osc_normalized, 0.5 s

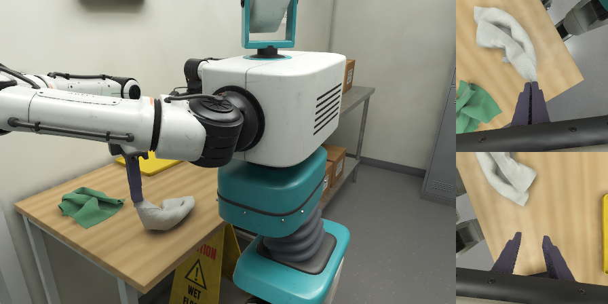R 354 -133 137, 0 0 -100, 91 -42 0, 42. L 334 160 130, 0 0 -100, -88 47 0, 2. Base. Camera -230 632 536, 49 -78 -38, -85 -53 -1

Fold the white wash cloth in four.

[-0.036, 0.091, 0.000, -0.006, -0.002, 0.034, 0.34, -0.080, 0.252, -0.264, 0.000, 0.000, 0.000, 1.00, 0.000, 0.000, 0.000]
